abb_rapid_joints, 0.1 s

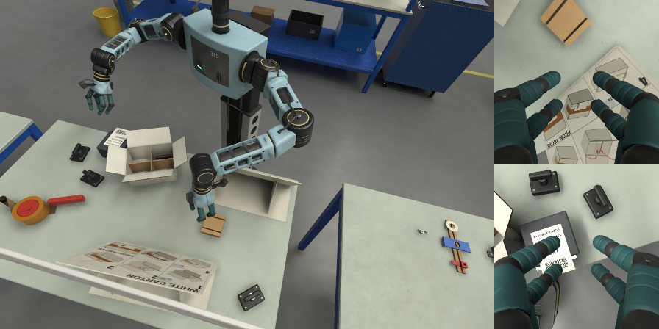R joints -12 67 7 125 -123 70 -65, 466 -352 1015, 50 6 -87, 10 -99 -1, 34, tips 19 -25 131, 19 25 131, -19 25 131, -19 -25 131. L joints 97 61 -106 93 -92 74 103, 533 332 1027, 15 1 -99, 33 94 6, 33, tips 19 25 131, 19 -25 131, -19 -25 131, -19 25 131. Torso joints 793. Base. Camera 762 636 1835, -49 -31 -81, -62 78 8
T_ROB_R: MoveAbsJ [-11.5,67.3,6.8,124.6,-123.5,70.4,-65.1], vmax, fine, tool0;
T_ROB_R: g_MoveTo 33.7;
T_ROB_R: Set_thumb [18.5,-24.7,130.7];
T_ROB_R: Set_index [18.6,25.2,131.1];
T_ROB_R: Set_middle [-18.6,25.1,131.0];
T_ROB_R: Set_ring [-18.6,-25.1,131.0];
T_ROB_L: MoveAbsJ [97.3,61.1,-105.6,93.4,-92.4,73.6,103.0], vmax, fine, tool0;
T_ROB_L: g_MoveTo 33.2;
T_ROB_L: Set_thumb [18.6,24.8,130.6];
T_ROB_L: Set_index [18.6,-24.7,130.7];
T_ROB_L: Set_middle [-18.6,-24.6,130.9];
T_ROB_L: Set_ring [-18.6,24.8,131.0];
Set_torso [793.2];
Set_base [0.0,0.0,0.0];

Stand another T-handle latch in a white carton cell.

T_ROB_R: MoveAbsJ [-11.4,67.3,6.6,124.6,-123.6,70.4,-65.1], vmax, fine, tool0;
T_ROB_R: g_MoveTo 33.9;
T_ROB_R: Set_index [18.6,26.0,131.0];
T_ROB_R: Set_middle [-18.6,25.4,131.1];
T_ROB_R: Set_ring [-18.6,-24.8,130.9];
T_ROB_L: MoveAbsJ [97.0,70.7,-105.9,92.2,-92.6,75.8,96.0], vmax, fine, tool0;
T_ROB_L: g_MoveTo 33.4;
T_ROB_L: Set_thumb [18.6,24.1,130.6];
T_ROB_L: Set_index [18.6,-24.8,130.6];
T_ROB_L: Set_middle [-18.6,-24.3,130.9];
T_ROB_L: Set_ring [-18.6,24.9,131.0];
Set_base [-0.1,0.1,0.0];
